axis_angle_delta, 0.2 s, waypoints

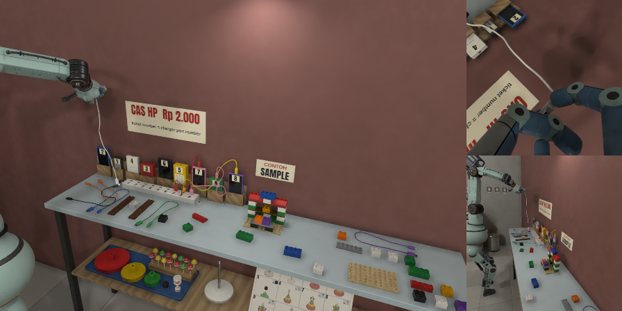R 462 -168 469, 77 28 -57, 53 21 82, 24, tips 0 27 98, 15 8 131, -16 5 131. Base. Camera -825 -953 829, 91 13 -39, 15 -99 4

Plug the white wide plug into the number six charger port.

position: 0.0 0.0 0.0; gripper: 0.9; thumb: 0.0 0.0 0.0; index: -0.8 -0.1 -0.5; middle: 0.9 -0.1 -0.4
base: 0.0 0.0 0.0
